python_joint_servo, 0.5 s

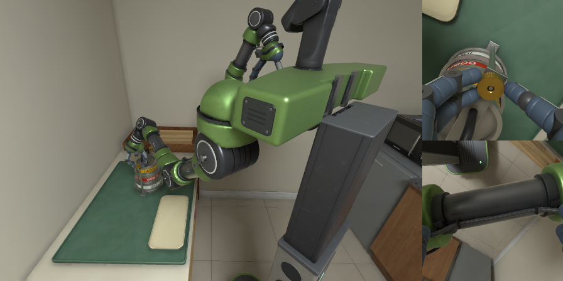R joints -5 80 126 -4 114 3, 276 -197 1513, 0 0 -100, 100 0 0, 126, tips 0 -75 146, 12 74 147, -12 74 147. L joints -6 42 68 -38 -95 -115, 720 218 1044, 0 -1 -100, 39 92 -1, 23, tips 0 20 144, 12 -19 147, -12 -20 147. Torso joints 699. Base. Camera -204 534 1697, 65 -59 -48, -66 -75 3
right.servo_j([-0.091, 1.394, 2.195, -0.064, 1.998, 0.044])
right.gripper.move(0.126)
right.move_thumb(0.000, -0.075, 0.146)
right.move_index(0.012, 0.074, 0.147)
right.move_middle(-0.012, 0.074, 0.147)
left.servo_j([-0.107, 0.733, 1.192, -0.656, -1.666, -2.011])
left.gripper.move(0.023)
left.move_thumb(0.000, 0.020, 0.144)
left.move_index(0.012, -0.019, 0.147)
left.move_middle(-0.012, -0.020, 0.147)
torso.move(0.699)
base.move(0.000, 0.000, 0.000)

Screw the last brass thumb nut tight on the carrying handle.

right.servo_j([-0.092, 1.394, 2.196, -0.064, 1.997, 0.044])
left.servo_j([-0.112, 0.843, 0.987, -0.728, -1.896, -1.586])
left.gripper.move(0.022)
left.move_thumb(0.000, 0.019, 0.145)
left.move_index(0.012, -0.019, 0.146)
left.move_middle(-0.012, -0.019, 0.146)
